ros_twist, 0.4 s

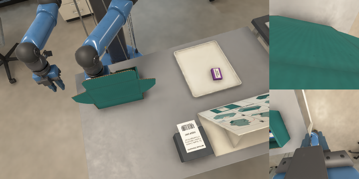R 435 -271 112, 14 1 -99, 1 -100 0, 28. L 484 -58 118, 0 1 -100, 1 -100 -1, 58. Base. Camera 862 73 805, -43 0 -90, 19 98 -10

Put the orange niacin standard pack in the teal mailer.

right_twist: {linear: {x: 0.000, y: 0.000, z: 0.000}, angular: {x: 0.00, y: 0.00, z: 0.00}}
right_gripper: {position: 0.028}
left_twist: {linear: {x: 0.002, y: -0.005, z: -0.023}, angular: {x: 0.00, y: 0.00, z: -0.01}}
left_gripper: {position: 0.052}
cmd_vel: {linear: {x: 0.000, y: 0.000}, angular: {z: 0.000}}
